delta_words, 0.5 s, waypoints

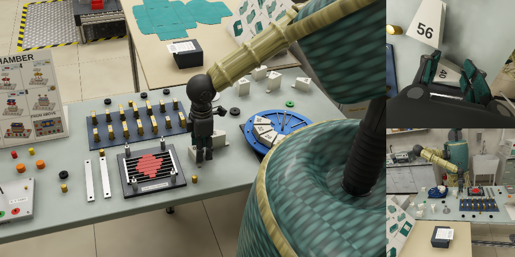R 16 858 920, 1 100 -1, 22 -1 -98, 52. Base. Camera 899, -1 64 77, 100 1 0

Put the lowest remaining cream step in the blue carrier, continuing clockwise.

R right 2 up 22 tipaway 0 close 10 B500500500
